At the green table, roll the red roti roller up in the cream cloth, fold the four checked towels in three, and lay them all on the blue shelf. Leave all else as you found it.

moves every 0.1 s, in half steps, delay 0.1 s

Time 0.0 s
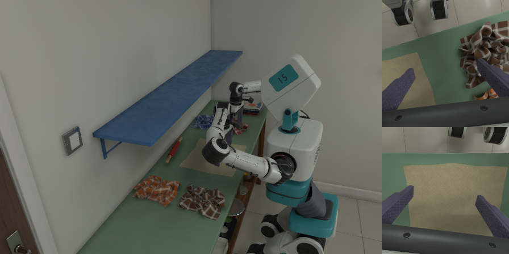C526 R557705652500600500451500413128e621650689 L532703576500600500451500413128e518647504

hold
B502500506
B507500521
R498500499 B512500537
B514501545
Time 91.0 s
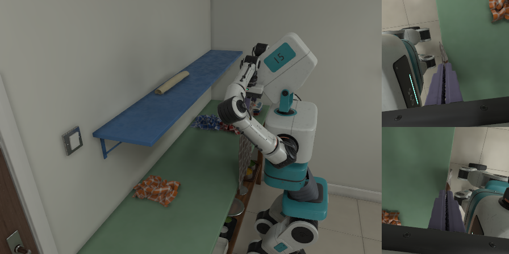C526 R578649633491600503593509464003e615617689 L555649572492600504407491536003e533606504

hold
hold
hold
hold
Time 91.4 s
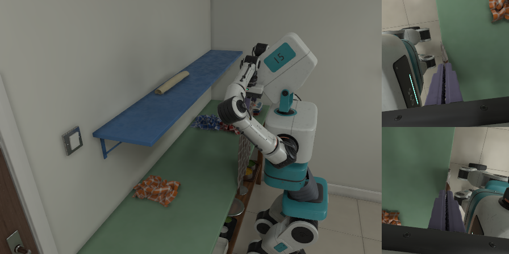C526 R578649633491600503593509464003e615617689 L555649572492600504407491536003e533606504

hold
hold
hold
hold
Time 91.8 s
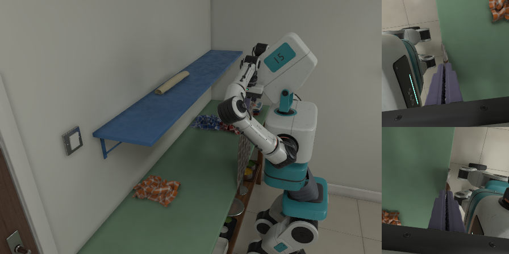C526 R578649633491600503593509464003e615617689 L555649572492600504407491536003e533606504

hold
hold
hold
hold
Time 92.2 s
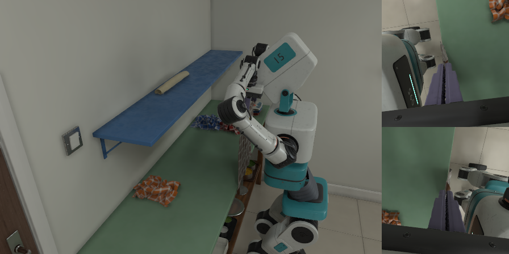C526 R578649633491600503593509464003e615617689 L555649572492600504407491536003e533606504

hold
hold
R497518501 L497520497499500502500
R497540501502500501500 L495540496
R497556501503500503500 L494556498500500504500
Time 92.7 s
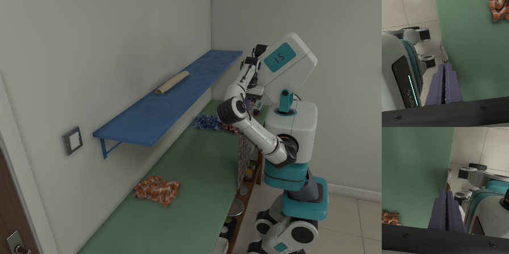C526 R578652633491600503593509464003e615617690 L555652572491600504407490536003e533607504

R496564500503500508500 L492566499501500507500e492512488
R486568503504500510500 L484570502502500510500
R475568509506500511500 L474568506505500513500
R459564515505502513500e501522513 L456566512505500515500
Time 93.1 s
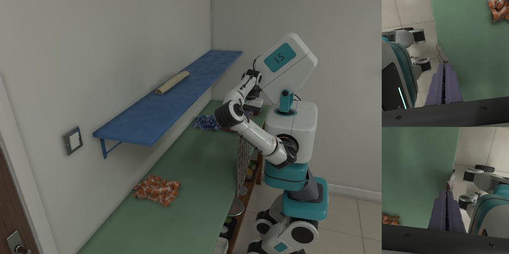C526 R576666633485599506592516464003e616622693 L553666573485599506408484536003e530610503

R446560520506500516500 L443562517505500515500
R440556523506500516500 L440556518505500515500
R440552523505500513500 L440554518505500515500
R439548522503500512500 L439550520503500512500e484518502
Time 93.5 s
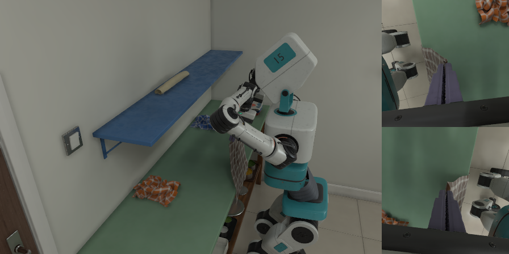C526 R565678637475596510590527465003e615627696 L541678577475596510410473535003e526614503

R438546524503500512500 L437546521504500510500
R435544525504500510500 L434544522503500512500
R433544524504500510500 L432544521503500512500
R433542524504500510500e483520504 L432544521502500510500
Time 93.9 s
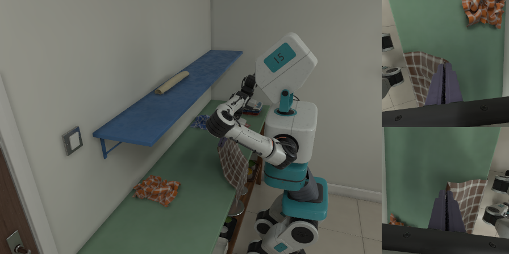C526 R551688643469594513588534466003e611633698 L528688583467594512413465534003e522619505

R433542524504500510500e484518502 L432542521503500508500
R433542524503500508500e480518500 L432544521503500508500
R433542524502500505500e478522501 L435544520
R435542525502500505500 L437544521500500504500
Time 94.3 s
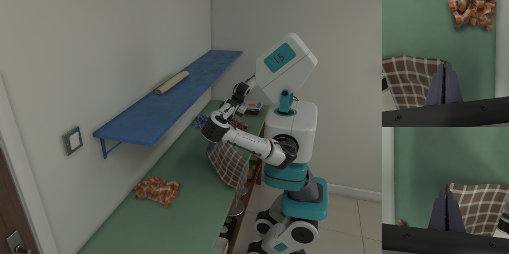C526 R537697648464592515586539466003e607638698 L514697588463592514414460533003e518625507

R436544523502500505500 L435544520502500505500
R436544523502500505500 L435546520502500505500e486526512
R436544523 L436546518
R438546524500500504500 L437546521500500504500
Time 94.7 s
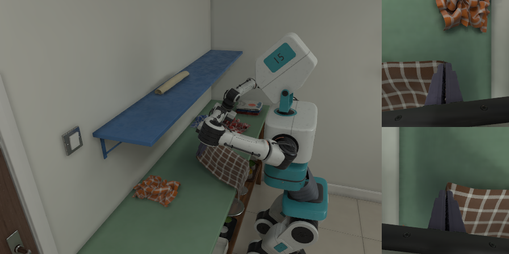C526 R524707653462591516585541467003e601643698 L501707593461591515415458533003e515631510

R436544523 L437546521
R436544523 L438544519
R436544523 L436544518
R436544523e467516486 L436546518e492528525
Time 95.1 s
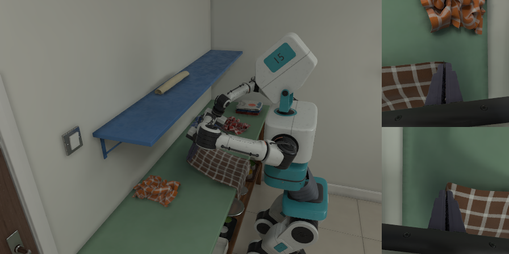C526 R511716658461591516584542467003e595648697 L488716598460590515416457532003e512638514

R436544523501500503500 L436546518
R438544524 L437546521
R438546524 L435546520
R436544523 L435544520
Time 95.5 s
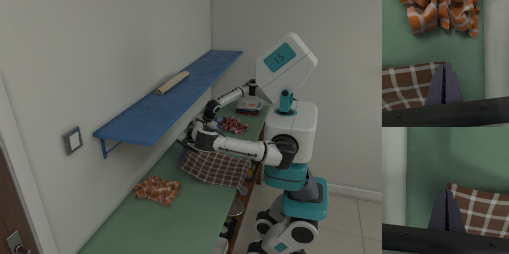C526 R498726664461591516584542467003e588652693 L474726604460590515416457532003e510645520

R437542521 L438542519
R441538521 L441538516
R449532518 L448532515
R460524513 L459526511e502518525
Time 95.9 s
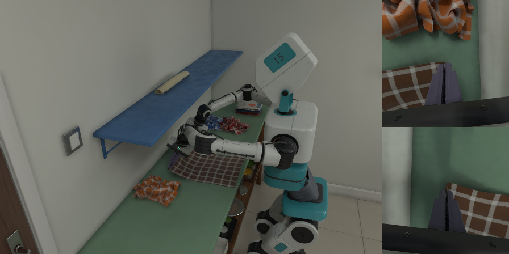C526 R485734668461591516584542467003e580658688 L462734608460590515416457532003e509653528

R469518511 L469520506
R482508506 L482510501
L494504500
hold
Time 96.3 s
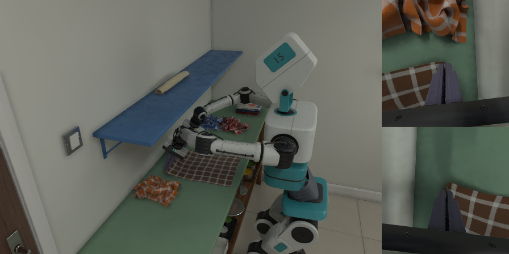C526 R480737670460590516584543467003e576661685 L457737610460590515416457533003e510657532

hold
hold
R505490498 L507488494
R510476496501498498500e507482505 L515474491
R518466493e511476509 L524466490499500497500
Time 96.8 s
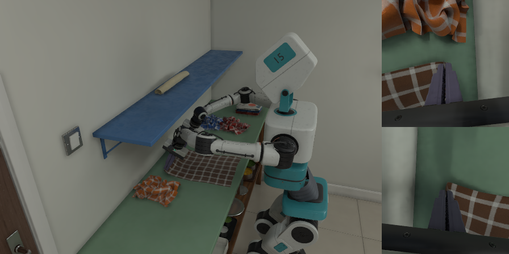C526 R480736670460590516584543467003e576661685 L457737610460590515416457533003e510656531

R524466490499500497500e513476510 L531466489
R531474489498500495500 L537472485498500495500
R536480487 L543480481
R541484485500500496500 L549486482498500495500
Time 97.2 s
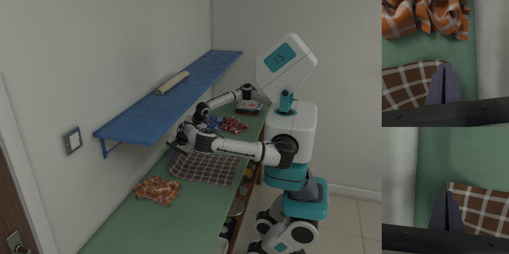C526 R485730668462591515585541467003e579656687 L464730607461591515415459533003e510651527

R546488485 L552490481
R546494483497500497500 L554494480497500497500e502480479
R546498483498500495500 L554498480497500497500e503482484
R546506485498500495500 L552506481498500495500e501490481
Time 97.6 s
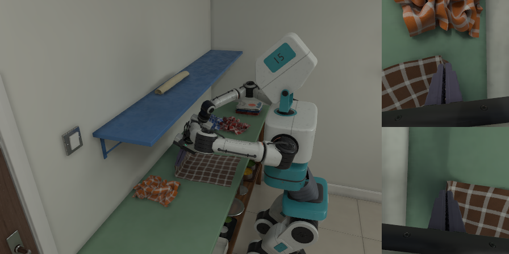C526 R495727664463592514586539467003e584654691 L475727603464592514414461533003e510647521

R546516485498500495500 L549514482498500495500
R544524484 L549522482498500495500
R543528486500500496500 L549530482498500495500
R540532487498500495500 L545534482498500495500
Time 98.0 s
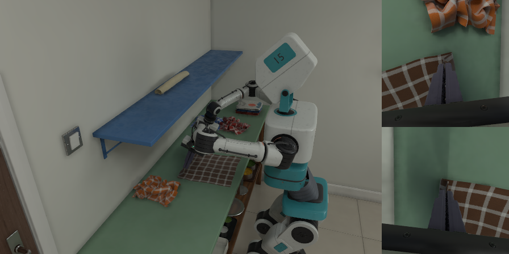C526 R505730660466593513587537467003e588654694 L486730599466593513413464534003e510646518

R538534488498500495500e508504506 L539534484
R533534488498500495500 L534532486497500497500
R527530492500502496500 L529532488498500495500
R522528494 L523528492
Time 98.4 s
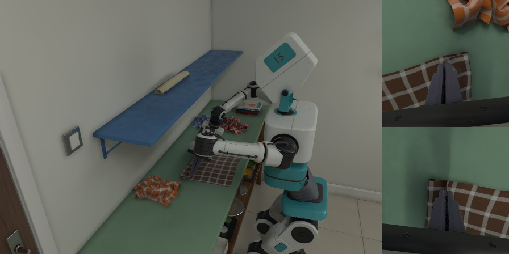C526 R513737657469594512588533466003e591656695 L495737595469594512412467534003e509648517

R515520495499500497500 L516520494
R507512499 L509510495498500499500
R502504501
hold
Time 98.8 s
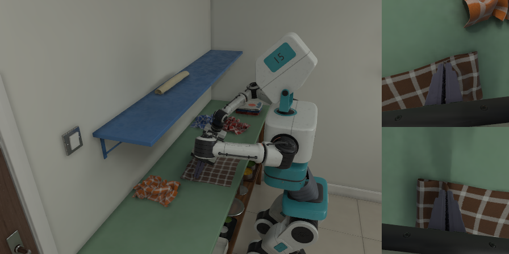C526 R516741656471595511589531466003e591658696 L499741594470595512412468535003e509651517

L498500499
R500500500500500500519 L498500499500500500519
R503500499 L503500499
R507498499502500501539 L506498496500500500539
R512496498 L511496494
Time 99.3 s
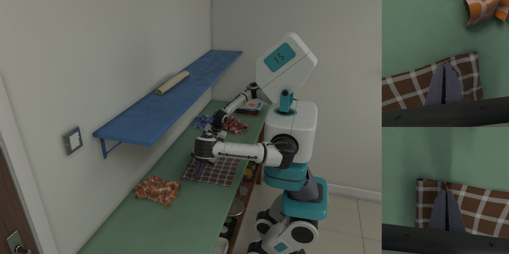C526 R517741656471595511589531466003e591658696 L499741594471595512412469535003e509651516

R517492496 L516492494e503488499
R517492492 L517492496
R513490495 L513490495
R508482497 L508482497
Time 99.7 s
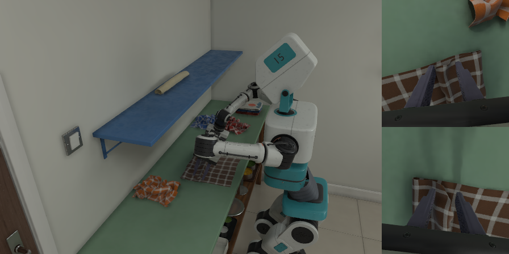C526 R520740655470595512589532466042e593658697 L502740593471595512412468535042e509649516

R506476496 L507476499
R514470493 L517470496
R526468489 L528466490498500499497
R541472485499500497500 L539472484
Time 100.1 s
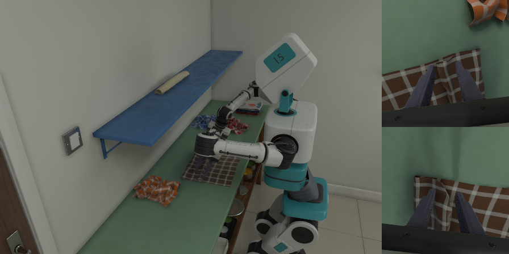C526 R523734654470595512589532466042e594656697 L505734592471595512412468535042e510646514

R553484483e522484509 L549486482499500497500
R562494481497500492500 L558496481499500493500
R571500480495500487500 L564500482495498487500e501492503
R578506481494500482500 L569506481493498482500e501498509
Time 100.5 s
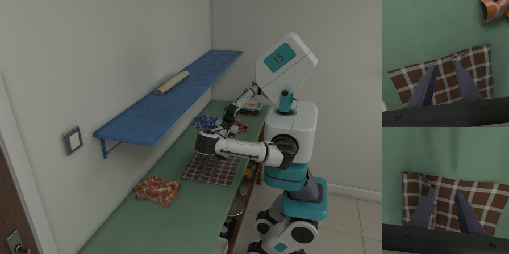C526 R535731650474596510590528466042e599653699 L516731587474596511411472535039e510644513

R583510483492500477500 L571510482490500476500e499504508
R580512486491500475500 L568512483489500474500
R573512487491500475500 L560512486491500475500
R560510491492500477500 L548512490492500479500
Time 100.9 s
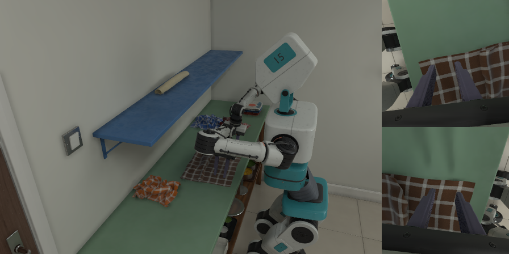C526 R552733646490599504593511464042e604653701 L531733584490599503407490536039e510644514

R544508493494500482500 L536510491494500484500
R523506497 L521504496498500490500
R507502499499500497500
L500500500
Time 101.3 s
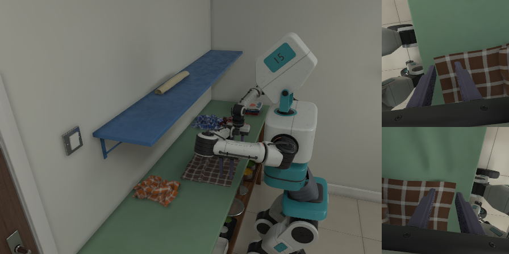C526 R560735645499600501593501464042e606655702 L538735582500600500407500536039e510647515

R500500500
R497500501500500500485 L497500501500500500477
R488498503498494499500 L486498512
R474496506498488499500 L475496524
R458496506500482500500 L465496537
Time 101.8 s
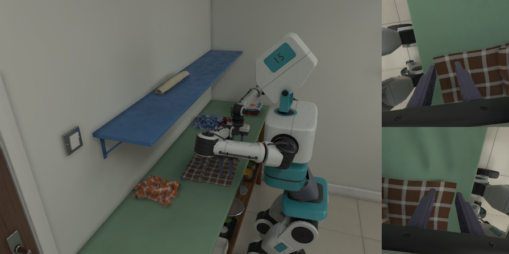C526 R559734645500600500594500466042e606655702 L536734583500600500407500536038e510647516

R449496509500478500500 L458496543
R443496511500478500500e467490486 L453496545500502500500e502500531
R439496511500476500500 L448498545e502500531
R437498510500476500500 L448498545
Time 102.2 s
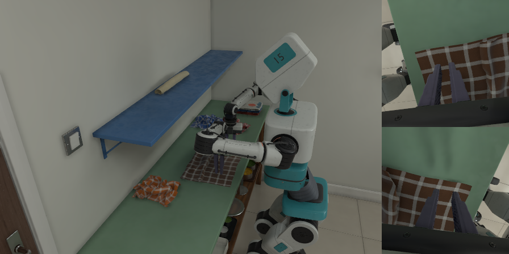C526 R549734647501600500598499480027e600654700 L528734592501600500407501536016e510648521

R437502510500476500500 L448502545
R434506511501476503500 L447506543
R433510511501478503500 L449510539
R438512508499480502500 L452514536
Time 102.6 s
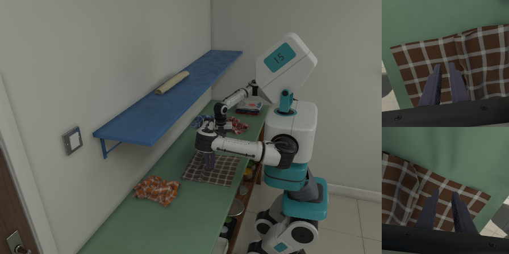C526 R535734649501600500600499499027e592654696 L516734602501600499407501537016e510650529

R448514506499482502500 L459516530
R459512504501486503500 L468514524
R468510504501490503500 L478510517
R481504503 L488506508e502498510
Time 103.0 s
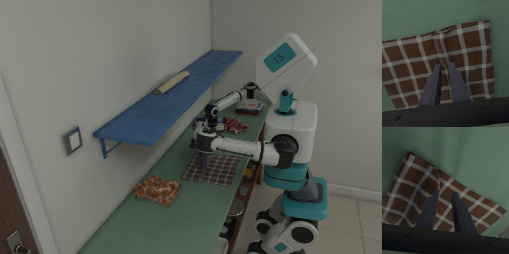C526 R523737651501600500599499512027e584657691 L507737609501600500407501537016e511654535

L495502502
hold
R500500500500500500500
hold
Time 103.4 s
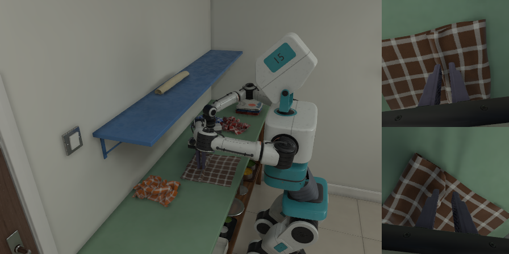C526 R521737651500600500599500514027e583657691 L506738610500600500407500537016e511654537

hold
hold
hold
R502500501
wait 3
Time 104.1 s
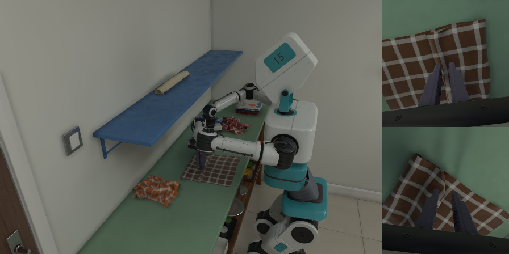C526 R521737651500600500599500514027e583657691 L506738610500600500407500536016e511654536

R498504506500492500500
R496510509500484500500e500500500
R495518511500482500500e500502500
R493522510500484500500
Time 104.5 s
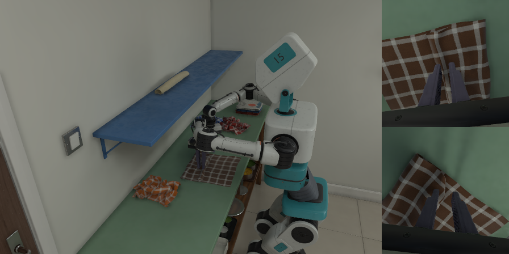C526 R520739653501600500598500522027e583657691 L506738610500600500407500536016e511654536

R497526507500490500500
R499526502
R500520500
R500514500502500501496
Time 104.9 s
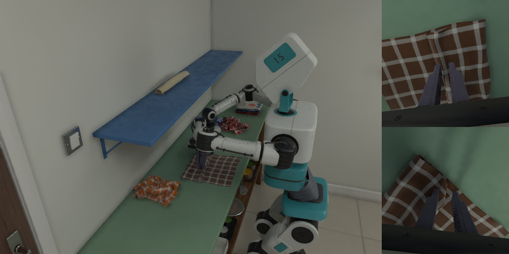C526 R520744654501600500596499528027e583660691 L506738610500600500407500536016e511654536

R497508501
R494502498499500502491
R494500498
R494500500500500500492
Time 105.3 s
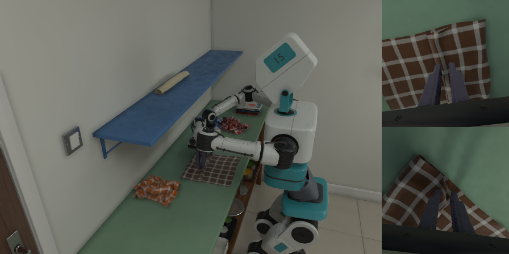C526 R519745654500600500596500528018e582661690 L506738610500600500407500536016e511654536

R494500500
R494500498500500500494
R494500498500500500494
R494500498500500500495
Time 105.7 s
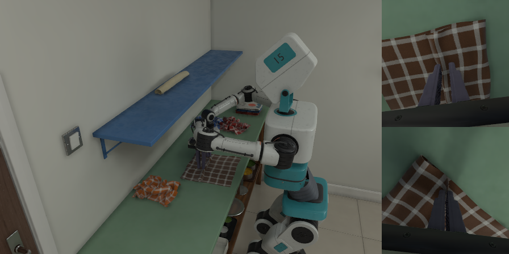C526 R518745653500600500596500528003e582661690 L506738610500600500407500536016e511654536

R496500498
hold
hold
R500492500502500494500
R504484500503502488500
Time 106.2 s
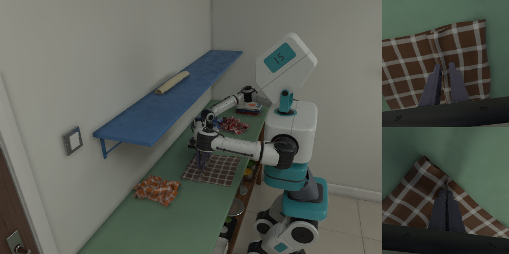C526 R517745653500600500596500528002e581661689 L506738610500600500407500536016e511654536

R507478499505502483500
R511476500505500478500
R513478499506500476500
R516482498508500475500
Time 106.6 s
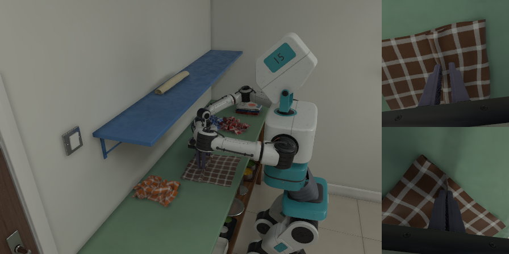C526 R519741653512599503595488527002e576659685 L506738610500600500407500536016e511654536

R518486499509500473500
R520488500508500475500
R518494499506500481500
R512496498505500487500
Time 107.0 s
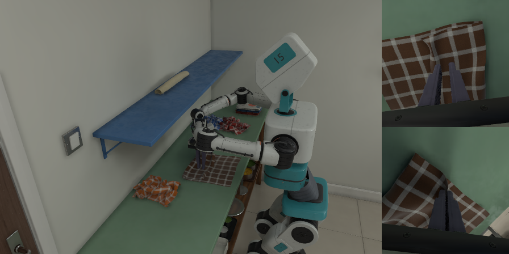C526 R522738653530595508591469526002e569659677 L506738610500600500407500536016e511654536

R507498499503500493500
hold
hold
hold
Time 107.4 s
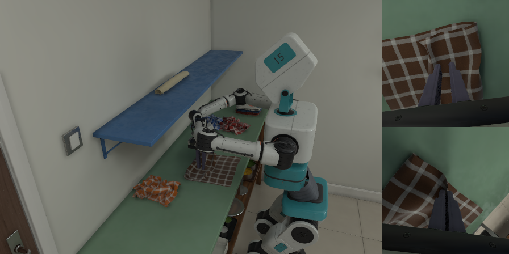C526 R524737653536593510589462525002e567659675 L506738610500600500407500537016e511654536

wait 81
R499506502
R501510503e502500501
R502514501
R502516501500498500500
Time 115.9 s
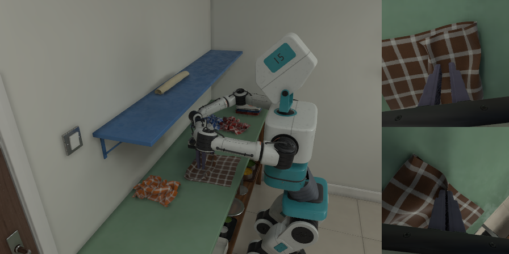C526 R524739653536593510589463525002e567660675 L506738610500600500407500536016e511654536

R499518502498498504500
R493516501496500509500
R487514501494500519500
R482514501491500527500
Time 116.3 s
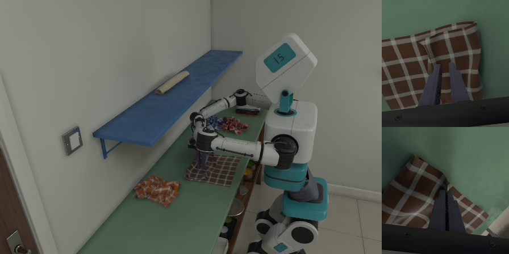C526 R523742653531595509591468527002e568661676 L506738610500600500407500536016e511654536

R480512502490500528500
R478510500491500527500e536496537
R481508499492500525500e532494531
R485508500493502521500
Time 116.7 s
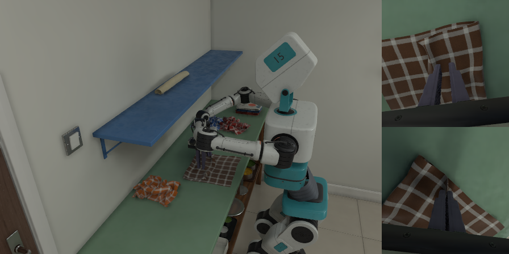C526 R519745653511599503595488528002e575661684 L506738610500600500407500536016e511654536

R488506502496500516500
R489502500497500512500
R494504500
R498504499499500502511
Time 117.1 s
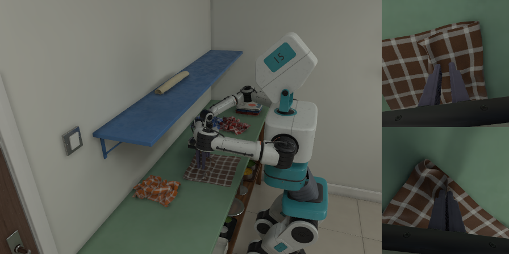C526 R517746653501600500596499528002e580660688 L506738610500600500407500536016e511654536

R502506501499500502500
R506506502499500502519
R509506504
R513506505501500498527
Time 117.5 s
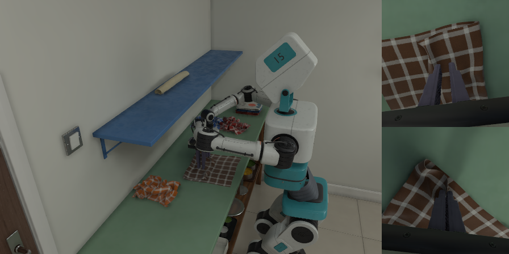C526 R517746653499600499596501528009e581661689 L506738610500600500407500536016e511654536

R512504503
R512504503501500498507
R514504504
R513504505
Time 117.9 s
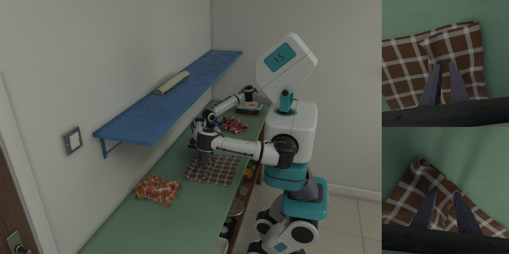C526 R519746654499600500596501528036e582661690 L506738610500600500407500536016e511654536

R509504504
R507502503
R506492502
R506480502
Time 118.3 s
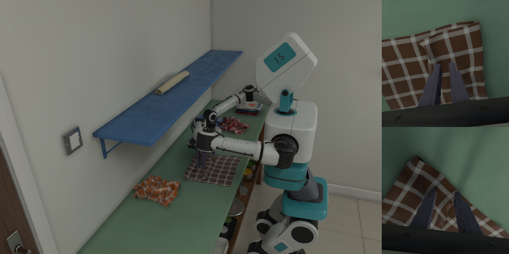C526 R521746655500600500596500528036e584660691 L506738610500600500407500536016e511654536

R502462501
R500456500
R500472500
hold
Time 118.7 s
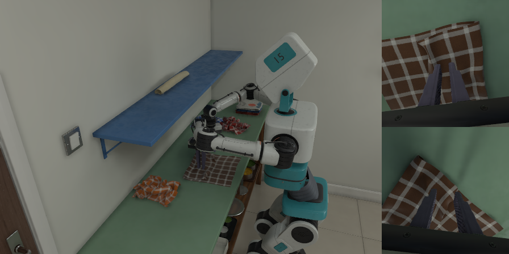C526 R521738655500600500596500528036e585658692 L506738610500600500407500536016e511654536

hold
L499500493500500500540
L500500485500500500540
L499500478499500502540
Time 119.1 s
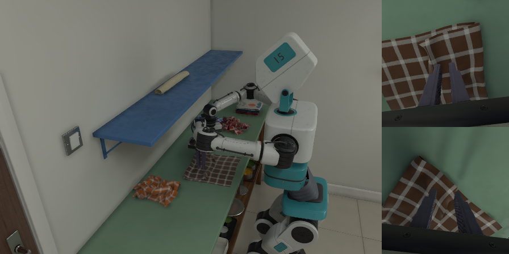C526 R521738655500600500596500528036e585657692 L506738609500600500407500537016e511654536

L498502475499500502540
L498502475500500500540
L498502473500500500540
L498506475500500500540
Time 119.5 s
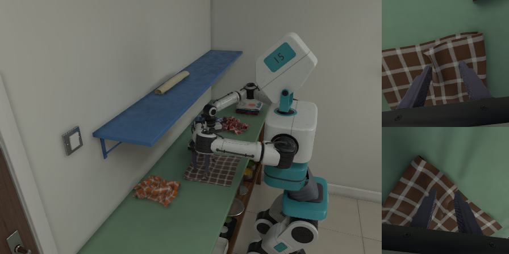C526 R521738655500600500596500528036e585657692 L505738603499600500407499536068e510654531

L499512478500498500522
L500514485
L499512491
L500518496
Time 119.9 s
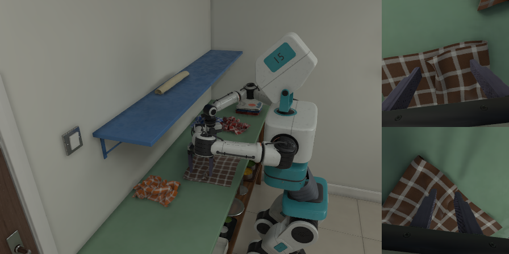C526 R521738655500600500596500528036e585657692 L505740599499600500407499536100e509654526

L501526498
L500526500499500502500
L500522500
L500512500
